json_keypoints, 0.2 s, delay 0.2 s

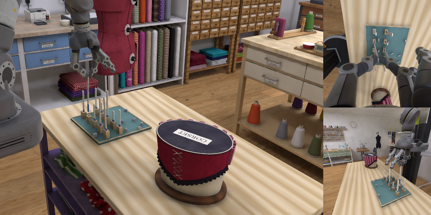R 540 315 1013, 7 0 -100, 99 -11 7, 0, tips 0 -9 175, 30 102 173, 0 11 177, -30 102 173. Base. Camera -201 -898 1520, 63 65 -42, 73 -68 4
{"arm": {"points": [531.7, 315.8, 1132.3, 530.2, 316.4, 1011.9, 550.0, 314.2, 1013.3], "thumb": [0.0, -8.8, 174.6], "index": [30.3, 101.7, 173.4], "middle": [0.0, 10.7, 177.0], "ring": [-30.3, 101.7, 173.3]}, "base": [0.0, 0.0, 0.000]}

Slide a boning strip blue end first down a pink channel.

{"arm": {"points": [542.9, 275.4, 1192.0, 540.3, 275.9, 1071.7, 560.2, 274.3, 1072.9], "thumb": [0.0, 11.2, 163.8], "index": [30.3, 95.7, 175.7], "middle": [0.0, -21.7, 158.5], "ring": [-30.3, 95.7, 175.6]}, "base": [0.2, 0.0, 0.001]}
